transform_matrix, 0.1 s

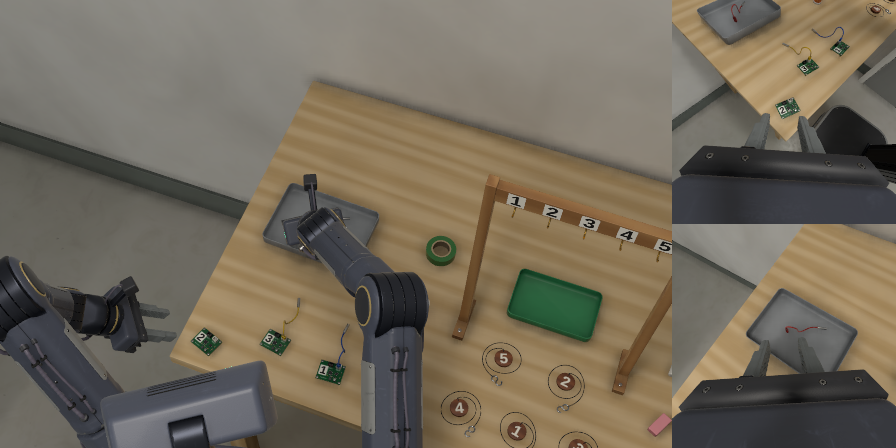R 642 127 875, 51 32 -80, 53 -85 0, 40. L 357 318 866, 41 -53 -74, -80 -60 0, 40. Camera -290 -252 2486, 50 17 -85, 29 -96 -2
right matrix: 0.677 0.528 0.513 0.642 0.421 -0.850 0.319 0.127 0.604 0.000 -0.797 0.875; gripper: 0.040
left matrix: 0.446 -0.797 0.408 0.357 -0.593 -0.604 -0.532 0.318 0.670 -0.004 -0.742 0.866; gripper: 0.040

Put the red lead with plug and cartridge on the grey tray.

right matrix: 0.679 0.528 0.510 0.637 0.422 -0.849 0.318 0.125 0.601 0.000 -0.799 0.888
left matrix: 0.447 -0.797 0.406 0.357 -0.594 -0.604 -0.531 0.318 0.669 -0.004 -0.744 0.866
